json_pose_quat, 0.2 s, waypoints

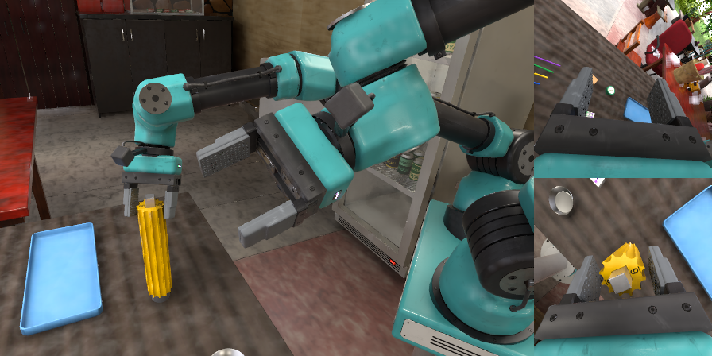R 606 388 220, -21 43 -88, 90 44 -1, 61. L 317 555 429, 54 78 -31, 79 -35 50, 72. Camera 156 800 602, 40 -79 -46, -88 -48 5
{"right": {"position": [0.606, 0.388, 0.220], "rotation": [0.211, -0.515, -0.821, -0.129], "gripper": 0.061}, "left": {"position": [0.317, 0.555, 0.429], "rotation": [0.119, -0.586, -0.558, -0.575], "gripper": 0.072}}

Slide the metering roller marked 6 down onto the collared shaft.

{"right": {"position": [0.605, 0.389, 0.220], "rotation": [0.210, -0.515, -0.821, -0.129], "gripper": 0.066}}
